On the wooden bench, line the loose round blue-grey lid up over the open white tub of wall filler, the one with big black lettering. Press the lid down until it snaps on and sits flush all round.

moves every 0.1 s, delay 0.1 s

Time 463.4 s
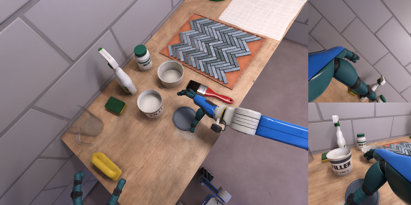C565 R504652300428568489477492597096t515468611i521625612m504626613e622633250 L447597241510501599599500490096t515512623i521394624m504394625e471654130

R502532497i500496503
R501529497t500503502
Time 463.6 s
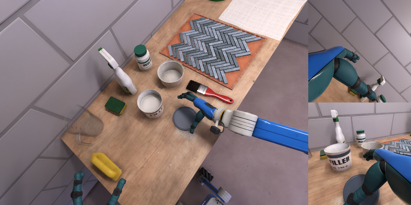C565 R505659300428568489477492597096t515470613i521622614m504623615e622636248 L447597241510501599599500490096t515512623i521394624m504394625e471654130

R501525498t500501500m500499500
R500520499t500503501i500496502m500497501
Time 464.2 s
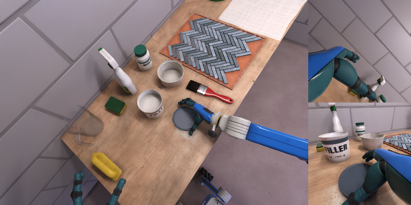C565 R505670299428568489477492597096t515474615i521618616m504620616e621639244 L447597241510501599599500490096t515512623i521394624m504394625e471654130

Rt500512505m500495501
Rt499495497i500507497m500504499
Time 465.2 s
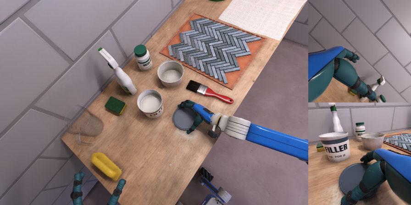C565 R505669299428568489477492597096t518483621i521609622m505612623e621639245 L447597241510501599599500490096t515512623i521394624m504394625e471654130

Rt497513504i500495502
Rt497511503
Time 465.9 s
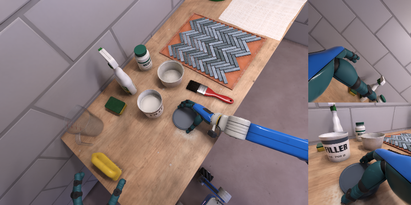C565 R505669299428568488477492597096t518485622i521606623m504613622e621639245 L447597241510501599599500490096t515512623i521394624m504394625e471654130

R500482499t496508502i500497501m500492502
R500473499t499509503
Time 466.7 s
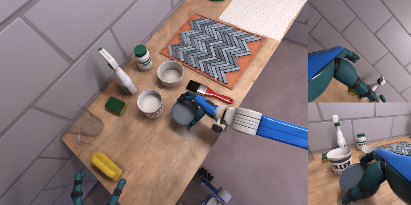C565 R504644300428568488476492597096t516485622i521605623m504613623e621630255 L448597241510501599599500490096t515512623i521394624m504394625e471654130

R462478516500498500500
R455491519t499505502i500499500m500494501
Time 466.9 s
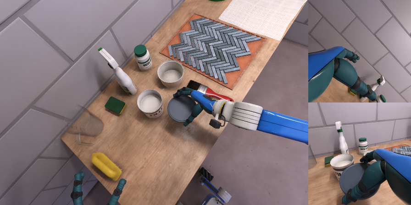C565 R498638302428568487475492596096t516485622i521607623m504613623e613628260 L448597241510501600600500490096t515512623i521394624m504394625e471655130

R454499519500498500500t500507502i500498500m501493501
R456501517i500498501
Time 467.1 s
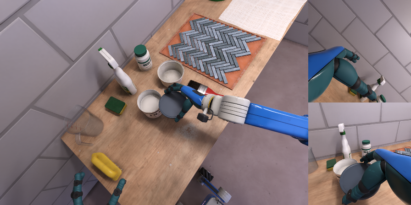C565 R488637306428568486474492596096t515485622i521606623m504613623e604628264 L447597241510501600600500490096t515512623i521394624m504394625e471655130

R461501515501499500500t500507502m500495501
R466501513t499505502i500501500e463502508
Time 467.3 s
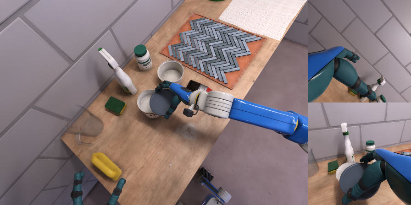C565 R479638309429568485473493596096t516486622i521605623m504613622e595628267 L447597241510501600600500490096t515512623i521394624m504394625e471655130

R473501511t499505502i500499500m500493502e469501505
R479501508t499506502e476500503
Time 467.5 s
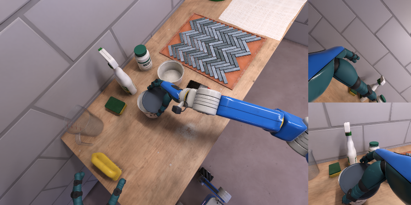C565 R473638312429569485472492596096t516485622i521605624m504613622e589628268 L447597241510501600600500490096t515512623i521394624m504394625e471655130

R486500505t500506502i500501500m501495501e484499502
Rt500505502e492500501
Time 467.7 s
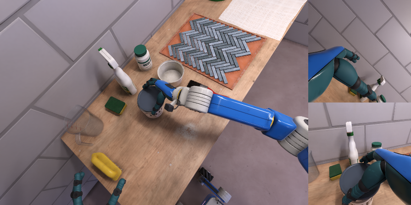C565 R468639313429569485472492596096t516485622i521604624m504613623e586628268 L447597241510501599599500490096t515512623i521394624m504394625e471654130

Rm500496501
Rt500504501i500501499m500496501
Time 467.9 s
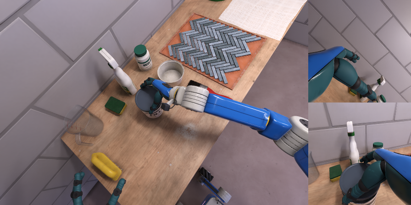C565 R467639314429569485472492596096t516485622i521606624m504613623e585628268 L447597241510501599599500490096t515512623i521394624m504394625e471655130

Ri500502499m500497501
Rt499503501
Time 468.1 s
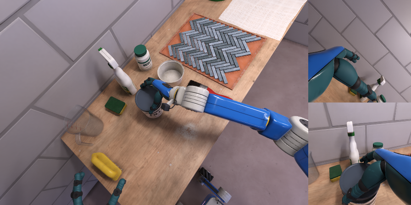C565 R468639314429569485472492596096t516485622i521606623m504613623e585628268 L448597241510501599599500490096t515512623i521394624m504394625e471655130

R500501497499500501500t500504501i500501500m500495501
R501503495497500501500t500508502i500497501m500493501
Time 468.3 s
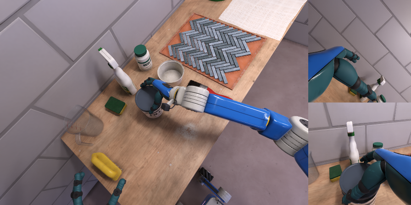C565 R468639314429568485472492596096t516485622i521608623m504613623e585628268 L447597241510501599599500490096t515512623i521394624m504394625e471655130

R501504496t500507502
R500503498
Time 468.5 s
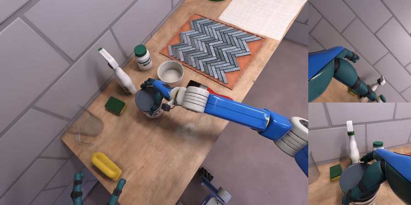C565 R468640313428568484473494596096t516486622i521607623m504613622e586629268 L447597241510501599599500490096t515512623i521394624m504394625e471655130

R500503499t499508503i500498501m500492502
R500503498i500498501
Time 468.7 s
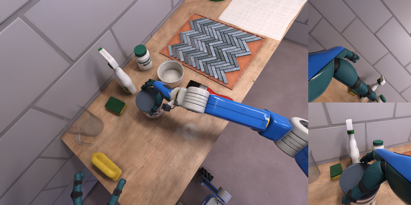C565 R468641313428568484473494596096t516486622i521605624m504613622e586629267 L448597241510501599599500490096t515512623i521394624m504394625e471655130

R500503498
R500503498t499506502i500500499m501494501
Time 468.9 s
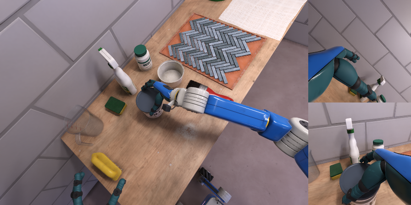C565 R468642313428568484473494596096t516486622i521604624m504613623e586630267 L447597241510501599599500490096t515512623i521394624m504394625e471655130

R500502499t499505501i500502499m501495501
R500501499t499504501i500503499
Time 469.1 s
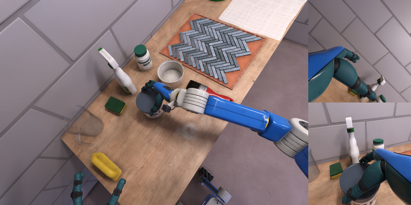C565 R468643313428568484473494596096t516486622i521603624m504613623e586630267 L447597241510501599599500490096t515512623i521394624m504394625e471655130

Ri500503499m500496501
Ri500501500m500494502
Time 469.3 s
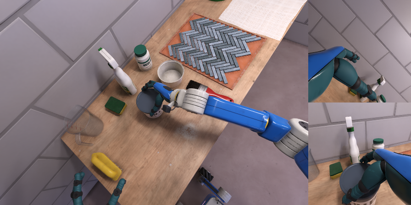C565 R468643313428568484473494596096t516485622i521606623m504613623e586630267 L447597241510501599599500490096t515512623i521394624m504394625e471655130

Rt500506502i500499500m500493501
Rt500508503i500498501
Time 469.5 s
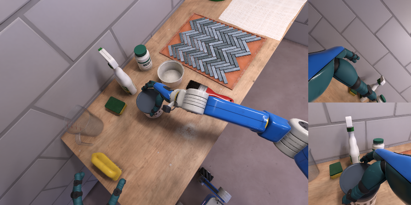C565 R468643313428568484473494596096t516485622i521607623m504613623e586630267 L447597241510501599599500490096t515512623i521394624m504394625e471655130

Rt500507502m500494501
Rt500504501m500497501
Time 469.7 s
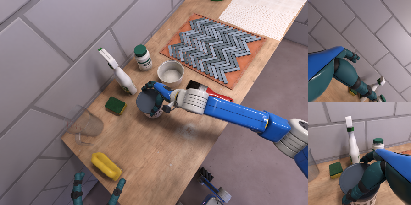C565 R468643313428568484473494596096t516485622i521605624m504613622e586630267 L447597241510501599599500490096t515512623i521394624m504394625e471655130

Rt499500500i500501500m500500501
Rt500498499i500504498m500502499
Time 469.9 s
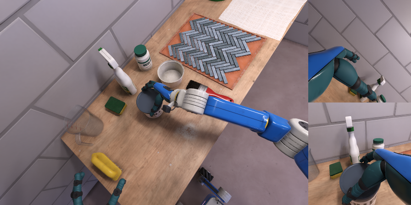C565 R468643313428568484473494596096t516485622i521605624m504613623e586630267 L447597241510501599599500490096t515512623i521394624m504394625e471655130

Rt499494497i500506496m500504497
Rt500490494i500512492m500509492
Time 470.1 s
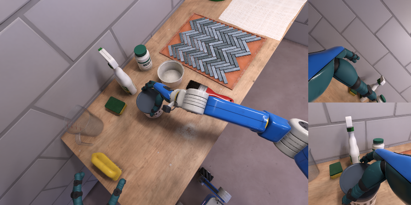C565 R468643313428568484473494596096t516484622i521607623m504615622e586630267 L447597241510501599599500490096t515512623i521394624m504394625e471655130

Rt502486491i500514491m500510492
Rt499490494m500506495
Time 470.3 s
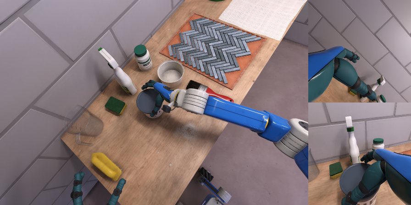C565 R468643313428568484473494596096t516478618i521614618m504620617e586630267 L447597241510501599599500490096t515512623i521394624m504394625e471655130

Rt498495496
Rt498499499i500502499
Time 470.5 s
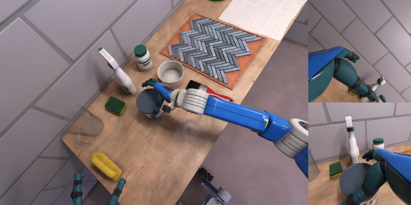C565 R468643313428568484473494596096t516471614i521621614m504624614e586630267 L447597241510501599599500490096t515512623i521394624m504394625e471655130

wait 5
R500497499
hold
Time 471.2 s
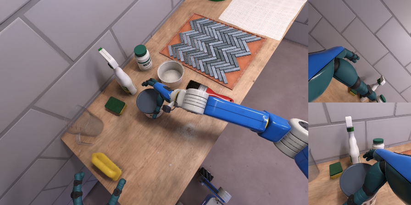C565 R468643313428568484473494596096t515470613i521622613m504624614e586630267 L447597241510501599599500490096t515512623i521394624m504394625e471655130

R500494498
R500489498
